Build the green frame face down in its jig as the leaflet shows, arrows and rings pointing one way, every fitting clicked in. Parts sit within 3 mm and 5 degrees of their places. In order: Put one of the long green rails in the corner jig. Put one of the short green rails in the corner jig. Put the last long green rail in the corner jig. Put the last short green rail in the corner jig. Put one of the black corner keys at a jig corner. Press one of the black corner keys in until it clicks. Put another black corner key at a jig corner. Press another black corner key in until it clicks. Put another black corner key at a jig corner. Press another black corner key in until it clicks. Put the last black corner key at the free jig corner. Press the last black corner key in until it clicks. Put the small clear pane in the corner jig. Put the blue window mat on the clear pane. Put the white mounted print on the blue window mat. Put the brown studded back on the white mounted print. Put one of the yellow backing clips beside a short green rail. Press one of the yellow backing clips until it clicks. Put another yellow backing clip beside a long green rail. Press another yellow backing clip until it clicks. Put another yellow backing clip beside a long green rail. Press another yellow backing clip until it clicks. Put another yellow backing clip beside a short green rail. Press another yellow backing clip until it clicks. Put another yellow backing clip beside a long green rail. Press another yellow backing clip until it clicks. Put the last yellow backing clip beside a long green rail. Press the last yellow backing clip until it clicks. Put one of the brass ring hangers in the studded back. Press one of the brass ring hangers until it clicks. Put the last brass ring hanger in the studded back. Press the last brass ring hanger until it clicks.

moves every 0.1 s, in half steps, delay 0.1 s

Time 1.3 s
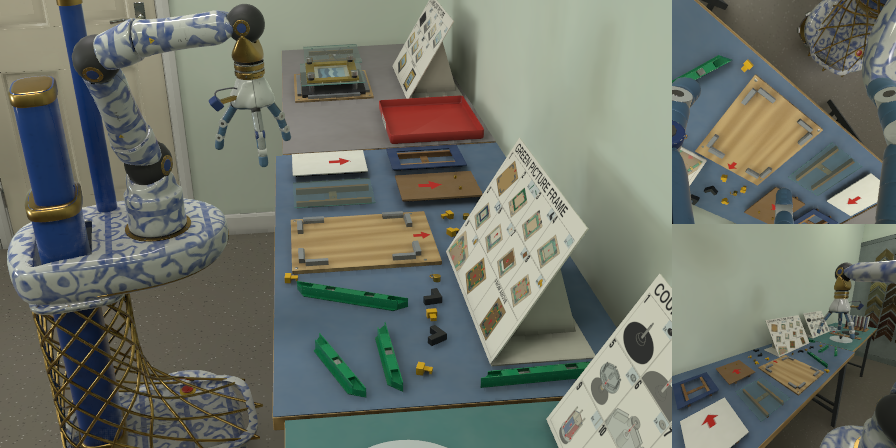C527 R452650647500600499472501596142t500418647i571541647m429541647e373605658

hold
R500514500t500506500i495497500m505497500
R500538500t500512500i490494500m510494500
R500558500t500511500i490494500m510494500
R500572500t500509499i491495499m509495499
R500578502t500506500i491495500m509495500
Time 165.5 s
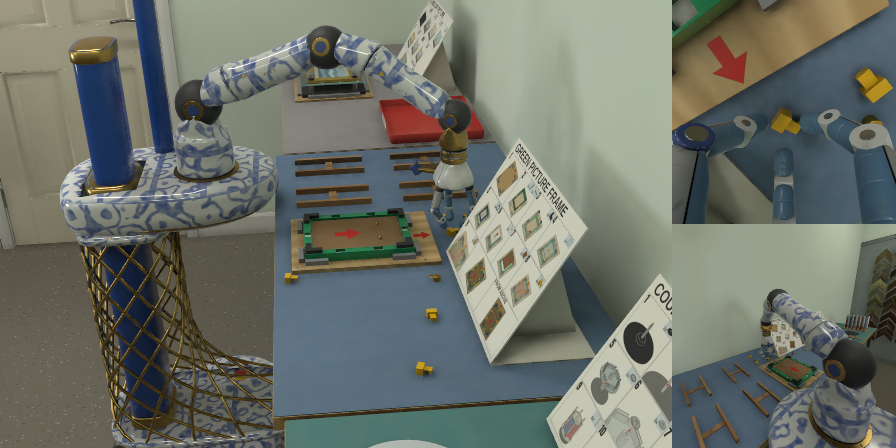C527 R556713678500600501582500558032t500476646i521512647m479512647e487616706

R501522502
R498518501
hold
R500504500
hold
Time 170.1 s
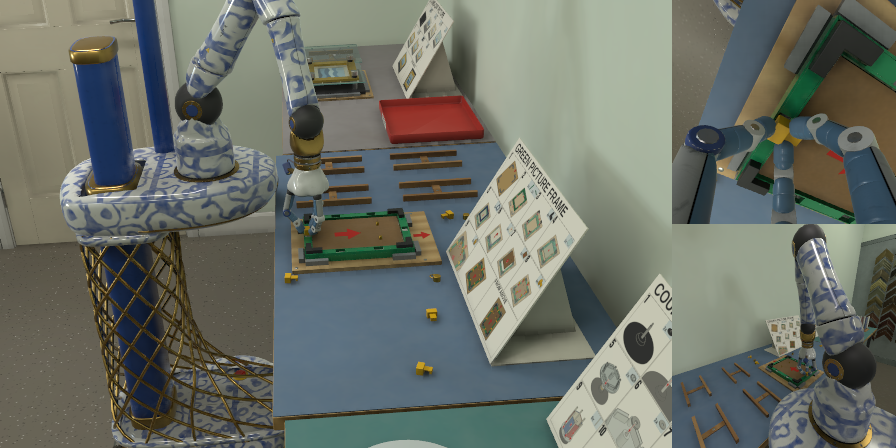C527 R474710668496600498600504508014t500483646i513506645m489506645e453577705

R500506500
hold
R500502500t500518491i486488491m514487490
Rt500520489i484487489m516485488
Rt500522488i482486487m519484486
Rt500523487i481485486m519484485
Rt500518490i485489490m515488489
Rt500506497i495496497m505495497
Rt500499500i501500500m499500500
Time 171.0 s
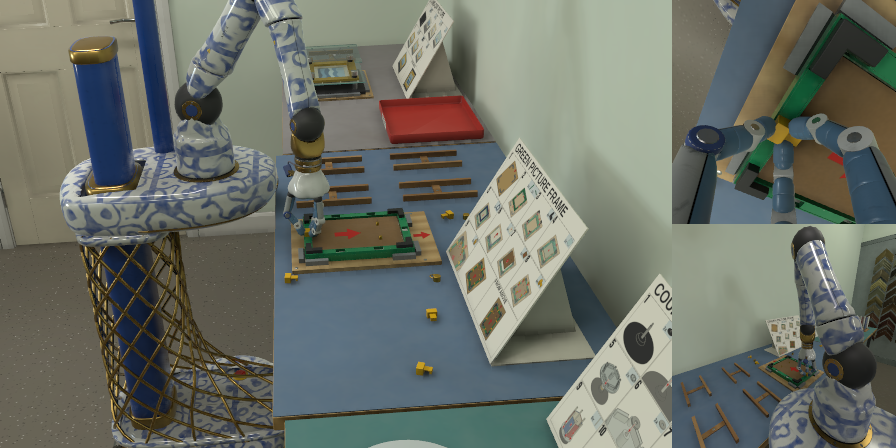C527 R475711668496600498600504508013t500483646i513506645m489506645e454578705

Rt500499500i501501500m499501500
Rt500499500i502501500m498501500
Rt500498499i502501500m498501500
Rt500496500i505503501m493504501
Rt500495500i507505502m491505501
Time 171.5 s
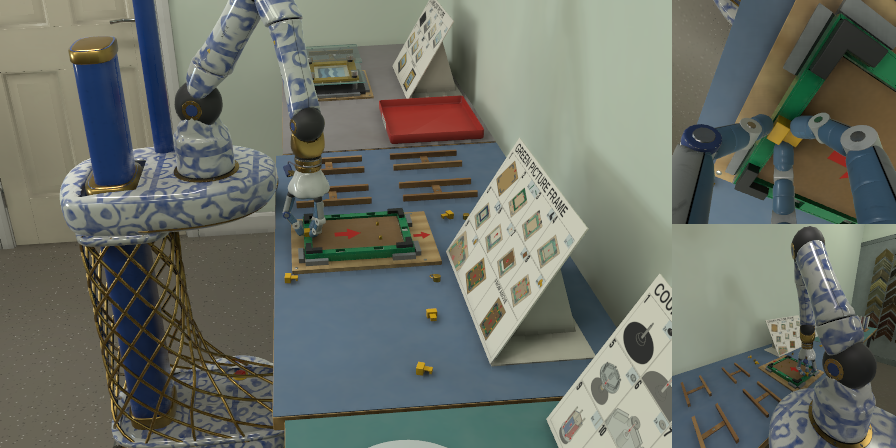C527 R475711668496600498600504508018t500480646i514507645m487507645e454578705

Rt500497500i508506502m490506501
Ri508506503m492505502
R500500500i508506503m497502501
R500488500502500495500i508506503m501500500
R500476500504500492500t500500501i501501501
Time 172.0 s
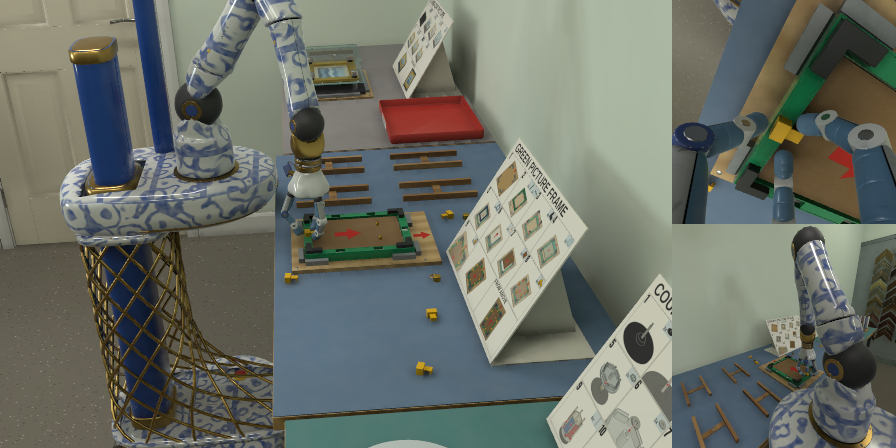C527 R475711668496600498600504508034t500476646i521512646m477513647e454578705

R500476500502500495500i497498499m502499500
R510484503
R521494505
R525500505
R516508503
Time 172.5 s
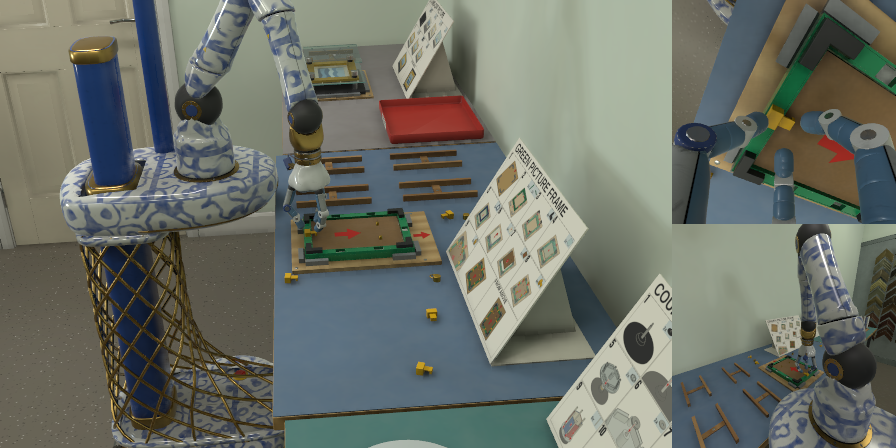C527 R478706669500600500600500508033t500476647i521512646m479512647e451576705

R504514500
R502514499
R500512500
R502516499
R502518499
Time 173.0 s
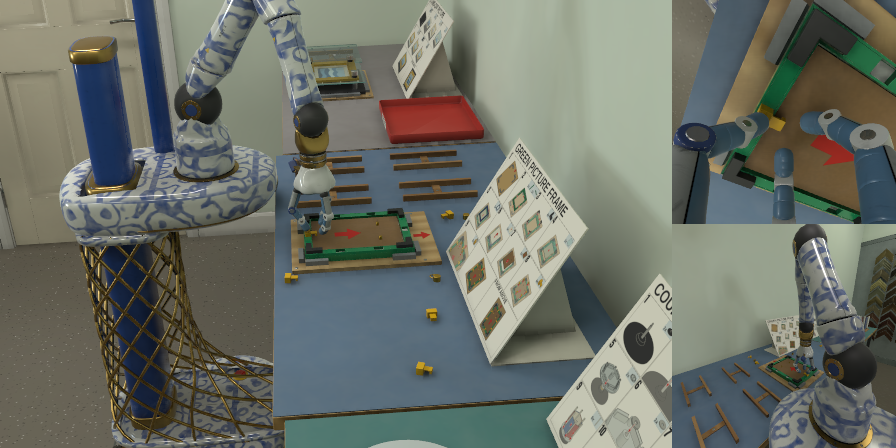C527 R479709669499600500600501508032t500477646i521512646m479512647e453577705

R503522501
R504524500
R506524500t500496503
hold
Rt500495504
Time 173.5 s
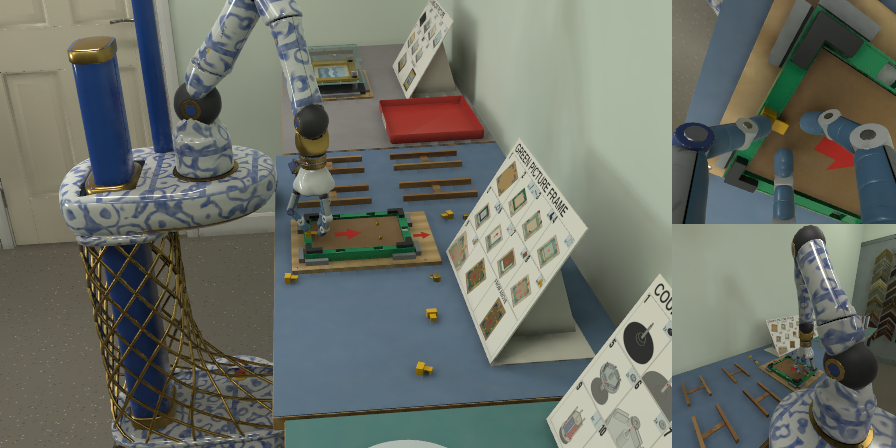C527 R478709669498600500600502508030t500479644i521512646m479512647e454578705

Rt500494505
R506520500t500493505
R506502500t500493506
R510482503t500492506
R530476512502508495500
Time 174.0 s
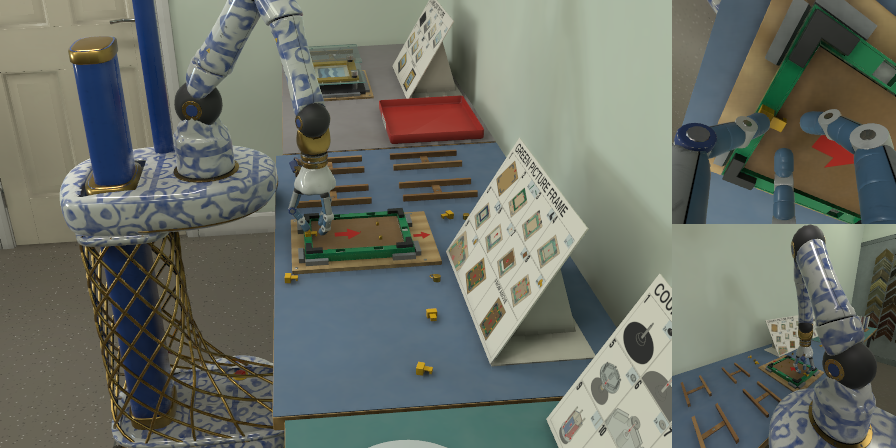C527 R479708669498600500600502508033t500476648i521512646m479512647e454577705

R556476524500516496500t500500499
R580486532499520498500t500504497
R593496538500524500500t500504497e544524539
R596500539502526499500e549530539
R596500541501524497500
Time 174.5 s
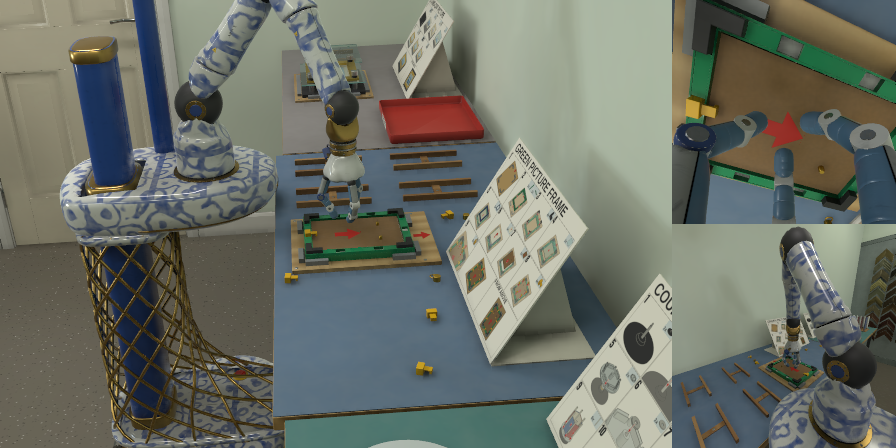C527 R498705677499600500600501491033t500476647i521512646m479512647e458579713

R596498539501524497500
R596498539499526498500
R596500539499526498500
R596500539501524497500
R597500538501524497500
